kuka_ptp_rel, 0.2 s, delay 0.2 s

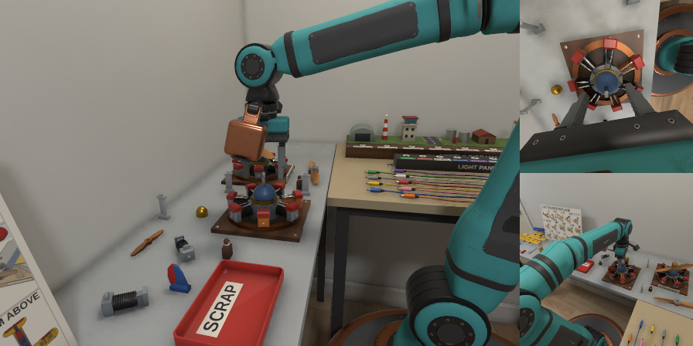R joints -49 -19 122 0 77 -99, 319 295 111, 0 0 -100, -53 -85 0, 66. Camera -307 548 341, 88 -34 -32, -37 -93 -3

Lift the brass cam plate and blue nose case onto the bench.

PTP_REL {A1 -0.05, A2 0.17, A3 0.81, A4 -0.01, A5 -0.99, A6 0.05}
